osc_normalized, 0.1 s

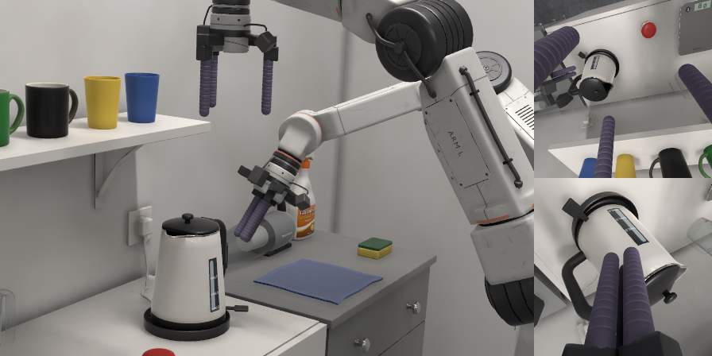R 722 -10 204, 25 47 -85, -67 72 19, 8. L 626 204 499, 0 0 -100, 0 100 0, 116. Camera -204 1400 695, 52 -83 -21, -84 -54 5

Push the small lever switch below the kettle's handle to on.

[0.008, -0.008, -0.138, 0.000, 0.000, 0.000, 0.99, 0.006, 0.003, -0.002, 0.000, 0.000, 0.000, -1.00]
